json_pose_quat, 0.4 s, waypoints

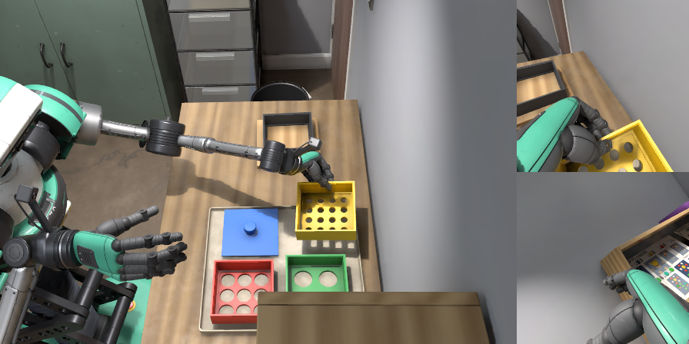R 519 -178 544, 77 63 -13, 62 -67 41, 96, tips 15 -12 123, 21 106 124, 4 106 125, -13 107 122, -28 104 102. L 747 279 112, 59 -19 -78, -4 -98 21, 1, tips 14 -39 124, 22 -54 124, 4 -56 123, -13 -57 122, -28 -60 109. Base. Camera 788 -605 1240, -16 61 -77, 98 18 -5
{"right": {"position": [0.519, -0.178, 0.544], "rotation": [0.083, -0.638, -0.398, -0.654], "gripper": 0.096, "thumb": [0.015, -0.012, 0.123], "index": [0.021, 0.106, 0.124], "middle": [0.004, 0.106, 0.125], "ring": [-0.013, 0.107, 0.122], "little": [-0.028, 0.104, 0.102]}, "left": {"position": [0.747, 0.279, 0.112], "rotation": [0.104, 0.944, 0.015, 0.314], "gripper": 0.001, "thumb": [0.014, -0.039, 0.124], "index": [0.022, -0.054, 0.124], "middle": [0.004, -0.056, 0.123], "ring": [-0.013, -0.057, 0.122], "little": [-0.028, -0.060, 0.109]}, "base": [0.000, 0.000, 0.000]}

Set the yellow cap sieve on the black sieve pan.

{"right": {"position": [0.518, -0.178, 0.544]}, "left": {"position": [0.672, 0.424, 0.119], "rotation": [0.132, 0.946, 0.049, 0.292], "gripper": 0.000, "thumb": [0.018, -0.066, 0.112], "index": [0.021, -0.046, 0.121], "middle": [0.005, -0.045, 0.118], "ring": [-0.013, -0.056, 0.123], "little": [-0.027, -0.060, 0.109]}}
